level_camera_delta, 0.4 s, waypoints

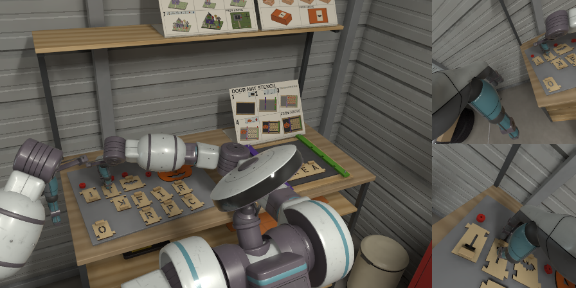R -399 982 1243, 0 100 0, -48 0 88, 23, tips 22 37 153, 30 80 155, 6 79 155. L -431 718 796, -1 100 0, 66 0 -75, 119, tips 21 14 152, 30 -130 154, 6 -130 154. Base. Camera 1021, 3 53 85, 100 -6 0

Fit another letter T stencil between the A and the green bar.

R498507501500500500499t500500500m500500500 L500500500 B500500500
